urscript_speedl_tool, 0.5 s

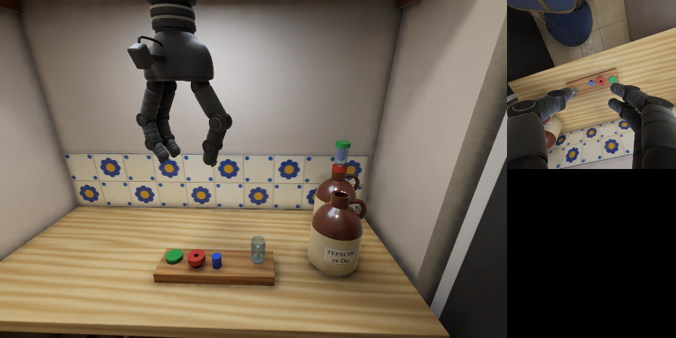R -114 115 383, 0 100 0, -92 0 39, 64, tips 0 -44 177, 15 42 178, -15 42 178. Base. Head 23 21. Camera 461, 0 36 93, 100 0 0

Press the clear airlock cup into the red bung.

speedl(in_tool([0.000, -0.001, 0.090, 0.00, 0.00, 0.00]), a=5)
rq_move(148)
set_thumb([0.000, 0.000, 0.000])
set_index([0.000, 0.000, 0.000])
set_middle([0.000, 0.000, 0.000])
set_base([0.000, 0.000, 0.000])
set_head([0.00, 0.00])
